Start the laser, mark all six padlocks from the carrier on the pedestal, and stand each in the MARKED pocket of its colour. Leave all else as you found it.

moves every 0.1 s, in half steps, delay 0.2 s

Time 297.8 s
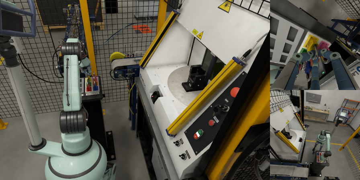C540 R411712551524597502595476520001t500496646i508506645m491506645e415619472

R500500500501500497500
hold
hold
hold
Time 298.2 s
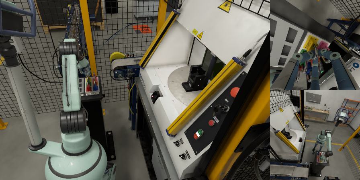C540 R411712551527596504594473520001t500496646i508506645m491506645e414619471

Rt500490501i505502502m495502502
R500498500t500477501i516508502m485508502
R500496500t500467501i525514501m475514501
R500494500t500467501i532518500m469518500
R500494500t500466500i531517500m469517500
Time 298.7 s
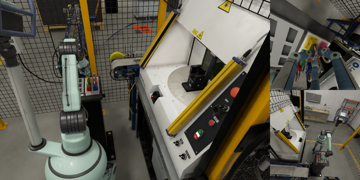C540 R411712551527596504594473520023t500480647i517510647m483510647e414618471

R497492499m479512499
R497490499
R497486499
R497480499
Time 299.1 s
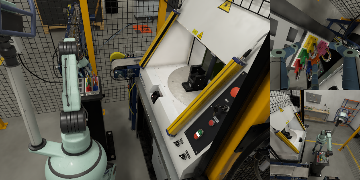C540 R410710551527596504594473520098t500443647i549528647m451528647e414618470

R496474500
R493464499
R489454497
R485436497
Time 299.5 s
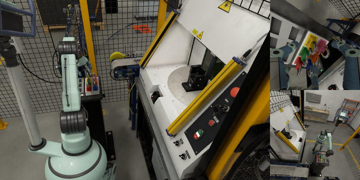C540 R410706551527596504594473520103t500441647i552529647m448530646e414616469

R481420499
R480410497
R480406497
R482404496
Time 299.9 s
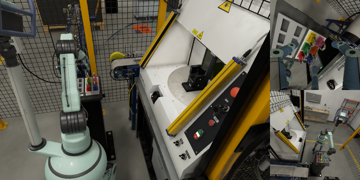C540 R406690550527596505594473520103t500441647i552530647m448530646e413613465

R482412496
R486430499
R488448499
R495474498
